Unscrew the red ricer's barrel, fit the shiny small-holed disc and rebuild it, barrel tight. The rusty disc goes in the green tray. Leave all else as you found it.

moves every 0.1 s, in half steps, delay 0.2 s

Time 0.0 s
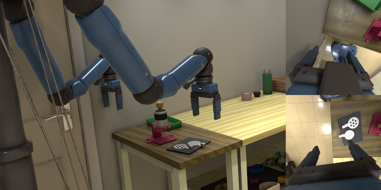C513 R550608598500600500434500575094e496564541 L453608673500600500566500425094e408573611

hold
B503501495
B509504483
B517507468
B523509456
B525510452
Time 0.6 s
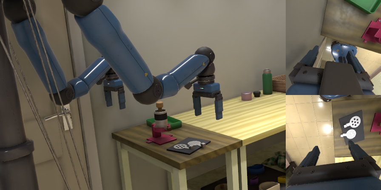C513 R554607594500600500438500578094e498564540 L461607673500600500562500422094e414573614

R505504503 B523510455
B518508465
B511504479
hold
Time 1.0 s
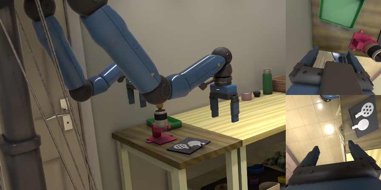C513 R568609585500600500449500586094e504564538 L486609676500600500551500414094e430573623

hold
hold
L498498499
hold
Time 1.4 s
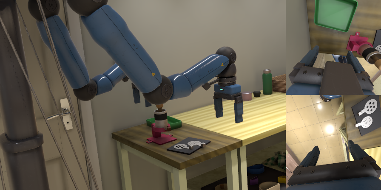C513 R568608582500600500450500586094e504564537 L487608675500600500550500414094e432573623

hold
R498500505500512500500 L500490489502502495481 B500500500
R490498507500524500500 L497474472506502487500
R486496507500528500500 L496462454511504481500
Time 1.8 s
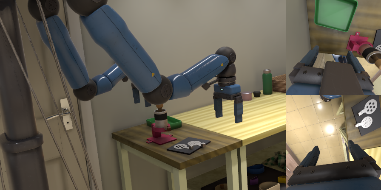C513 R568608584500600500453500588094e504564537 L488607675502600501550500413094e431574622

R486494507500530500500 L498454440513506475500
R489496510500532500500 L507454435513508471500
R490500513500532500500 L515460437513508471500
R490500513500532500500 L522466435513506471500
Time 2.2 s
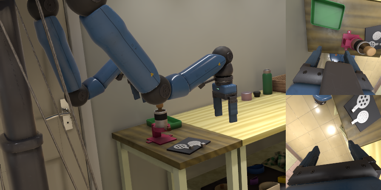C513 R565607585500600500474500597094e503564538 L488598662520598509546499411075e421577612

R490498513500532500500 L528470432513506471500
R488498512500532500500 L534474430513508471500
R489498510500532500500 L535480432512508473500
R490498508500528500500 L530486448510504478500
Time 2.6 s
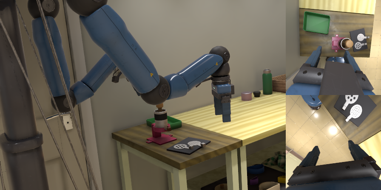C513 R563607588500600500499500600094e502564539 L494591648541589518541499409075e410579602

R491498509500524500500 L523492464507502485500
R495500506500514500500 L512498483503502493500
L504500495
hold
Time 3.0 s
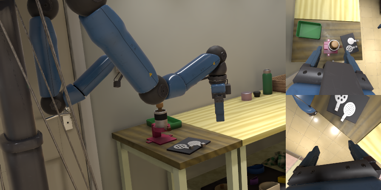C513 R561607590500600500516500599094e501564540 L499589639552583522539500408075e404579599

L500500500
hold
hold
hold
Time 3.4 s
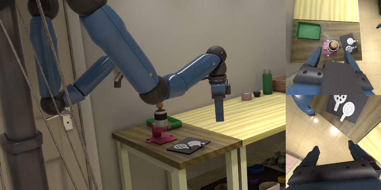C513 R561607590500600500516500599094e501564540 L499589639552583522539500408075e404579599

R500498500
hold
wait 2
L510514502501500498479
L521532507
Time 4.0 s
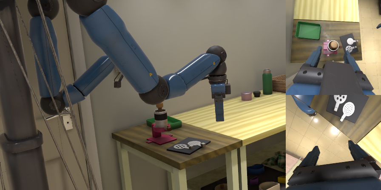C513 R561607590500600500516500599094e501564540 L499589639552583522539500408075e404579599

L530548511
L535554514
L531546509
L521532507
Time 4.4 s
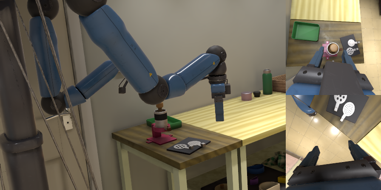C513 R561607590500600500516500599094e501564540 L505599641552583522539500408054e405579600

L515522505
L511518505
L505510502
hold
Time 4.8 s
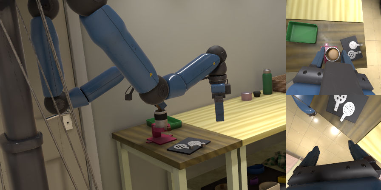C513 R561607590500600500516500599094e501564540 L509605643552582522539500408054e407579601

hold
L500500500500500500460
L500500500500500500460
L500498500500500500460
L498498499500500500460
L498498499500500500467
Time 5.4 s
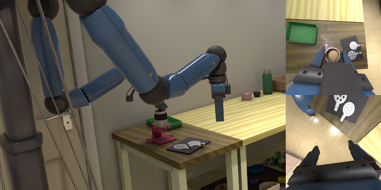C513 R561607590500600500516500599094e501564540 L509606643552582522539500408041e407579601

hold
hold
L500500500
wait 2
R495498502500512500500 L500482500
R490498507500526500500 L500460500
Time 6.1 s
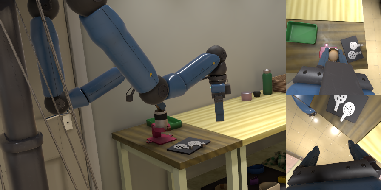C513 R561607590500600500516500599094e501564540 L509605643552582522539500408030e407579601

R488498512500532500500 L500432500
R488498512500534500500 L500412500
R488498512501534498500 L496404505
R488498512501534498500 L489410515502498501500
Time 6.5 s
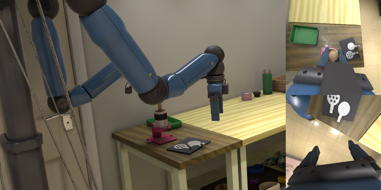C513 R559607592500600500538500593094e500564541 L509592643552582522539500408030e412579603

R488498512500534500500 L470442543502492501500
R486498511500534500500 L452476568500484500500
R485498513500534500500 L442500581500482500500
R485496513500534500500 L442516581500480500500
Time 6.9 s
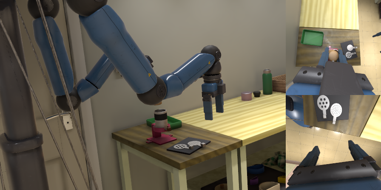C513 R557607595500600500561500579094e499564542 L503579651551582525544500410030e417578606

R488496512500534500500 L451542570500480500500
R489498510502534501500 L460566554500480500500
R489500510502534501500 L472584538502480501500
R488498512500534500500 L482592525502482501500
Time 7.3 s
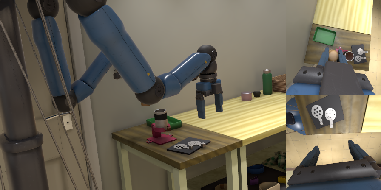C513 R554606598500600500579500561094e498564543 L492587667547583532557499418030e412579604

R488498512500534500500 L486594518500484500500
R488498512500532500500 L488590512500488500500
R488498512500530500500 L495572506
R491498509500526500500 L499546502500498500500
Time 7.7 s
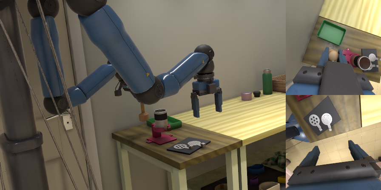C513 R551606600500600500592500538094e497564544 L489607672542583537566500425030e406579599

R496498505500516500500 L498522499
hold
hold
hold
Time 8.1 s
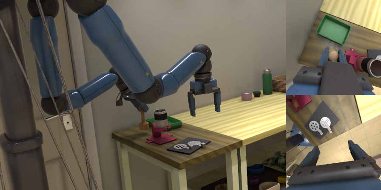C513 R550605602500600500597500526094e497564544 L488614672542583538567500426030e405579598

hold
L500514500
L500528500
L498526499
L500516500
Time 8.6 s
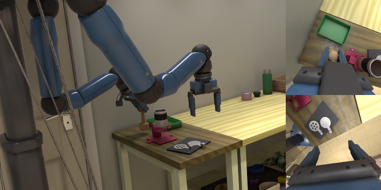C513 R550605602500600500596500526094e497564544 L489616672542583538567500426030e404579598

R498500499 L500512500
L500510500
hold
hold
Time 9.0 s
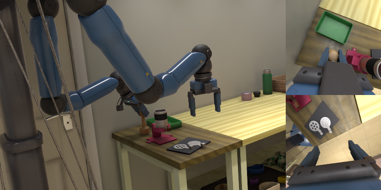C513 R550606602500600500596500526094e496564544 L489620672542583538567500426030e404579597

hold
L500500500500500500536
hold
hold
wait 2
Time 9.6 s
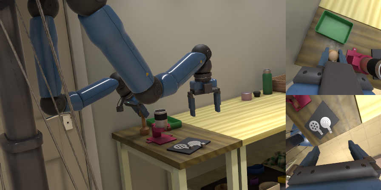C513 R550606601500600500596500526094e496564544 L488621672542583538567500426043e404579597

hold
hold
hold
R493500506500502500500 L495492496
R482500516500504500500 L488476488
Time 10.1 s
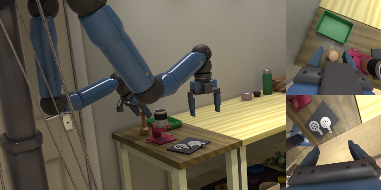C513 R550606602500600500596500526094e496564544 L488621672542583538567500426066e404579597

R466498531500508500500 L478458477
R447498549500512500500 L464444462500502500500
R434498558500516500500 L451450443498510504500
R430498563500516500500 L443474426497522507500
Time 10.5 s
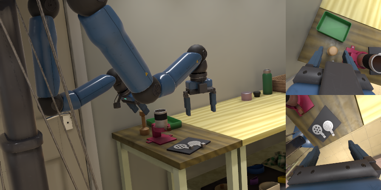C513 R543606608500600500598500520094e494564547 L484612667542583537566500425066e400578593

R429498565500516500500 L441496417496528509500
R429498565500518500500 L441506412496530509500
R432498564502518501500 L443508411496530509500
R432498564502516501500 L443506413494530508500
